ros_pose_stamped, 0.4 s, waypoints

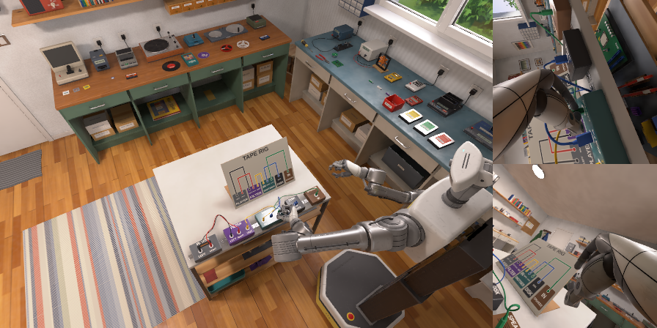R 525 50 201, 60 53 -59, 49 34 80, 14, tips 16 29 122, 17 73 124, 7 47 80, -11 44 71. L 535 382 52, 76 43 -49, -49 87 1, 0, tips 18 -40 123, 20 -59 124, 7 -48 68, -11 -47 60. Base. Camera 20 886 1408, 53 -31 -79, -52 -85 -2
right_pose: {position: {x: 0.5252, y: 0.0505, z: 0.2015}, orientation: {x: 0.393, y: 0.801, z: 0.417, w: 0.171}}
right_gripper: {position: 0.0143}
right_thumb: {thumb_x: 0.0162, thumb_y: 0.0293, thumb_z: 0.1220}
right_index: {index_x: 0.0175, index_y: 0.0728, index_z: 0.1237}
right_middle: {middle_x: 0.0071, middle_y: 0.0468, middle_z: 0.0803}
right_ring: {ring_x: -0.0108, ring_y: 0.0437, ring_z: 0.0711}
left_pose: {position: {x: 0.5352, y: 0.3825, z: 0.0517}, orientation: {x: -0.214, y: 0.835, z: 0.134, w: 0.488}}
left_gripper: {position: 0.0000}
left_thumb: {thumb_x: 0.0178, thumb_y: -0.0396, thumb_z: 0.1227}
left_index: {index_x: 0.0195, index_y: -0.0594, index_z: 0.1240}
left_middle: {middle_x: 0.0072, middle_y: -0.0482, middle_z: 0.0681}
left_ring: {ring_x: -0.0108, ring_y: -0.0466, ring_z: 0.0599}
base: {forward: 0.0000, left: 0.0000, turn_left: 0.000}

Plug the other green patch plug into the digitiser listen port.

right_pose: {position: {x: 0.5251, y: 0.0506, z: 0.2013}, orientation: {x: 0.395, y: 0.801, z: 0.416, w: 0.170}}
right_thumb: {thumb_x: 0.0162, thumb_y: 0.0299, thumb_z: 0.1217}
right_index: {index_x: 0.0181, index_y: 0.0725, index_z: 0.1239}
right_middle: {middle_x: 0.0071, middle_y: 0.0469, middle_z: 0.0797}
right_ring: {ring_x: -0.0108, ring_y: 0.0431, ring_z: 0.0706}
left_pose: {position: {x: 0.5354, y: 0.3828, z: 0.0524}, orientation: {x: -0.214, y: 0.835, z: 0.134, w: 0.489}}
left_gripper: {position: 0.0157}
left_thumb: {thumb_x: 0.0158, thumb_y: -0.0270, thumb_z: 0.1217}
left_index: {index_x: 0.0172, index_y: -0.0746, index_z: 0.1235}
left_middle: {middle_x: 0.0072, middle_y: -0.0462, middle_z: 0.0771}
left_ring: {ring_x: -0.0108, ring_y: -0.0435, ring_z: 0.0703}
base: {forward: -0.0001, left: 0.0004, turn_left: 0.000}
